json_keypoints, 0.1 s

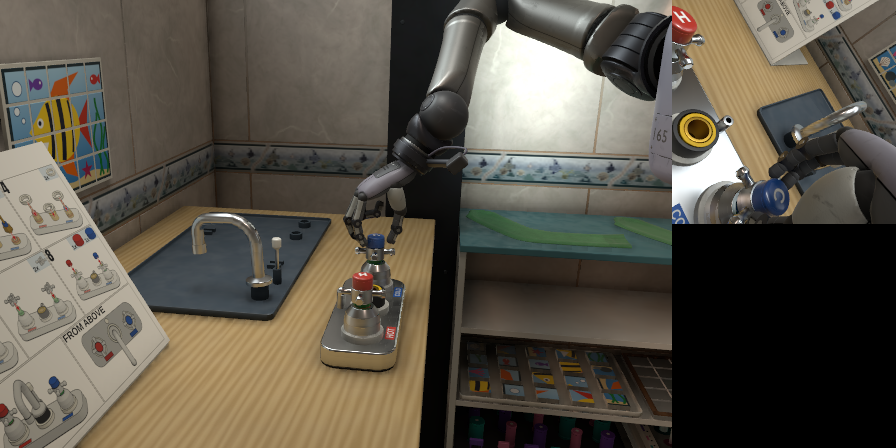R 455 -165 107, -2 0 -100, 100 -1 -2, 30, tips 13 20 104, 20 61 105, 6 63 105, -8 34 55. Base. Camera 626 705 396, -12 -95 -29, -99 12 1
{"arm": {"points": [457.3, -164.4, 227.1, 430.5, -164.3, 107.5, 480.0, -164.7, 106.6], "thumb": [13.1, 19.8, 104.0], "index": [19.8, 61.4, 105.2], "middle": [5.6, 62.5, 104.8], "ring": [-8.3, 33.9, 54.7]}, "base": [0.0, 0.0, 0.000]}

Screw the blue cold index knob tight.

{"arm": {"points": [456.7, -166.6, 226.1, 436.6, -171.8, 106.1, 477.4, -160.7, 106.2], "thumb": [13.1, 22.8, 103.3], "index": [19.6, 59.9, 104.7], "middle": [5.2, 60.6, 104.3], "ring": [-8.3, 33.9, 55.2]}}
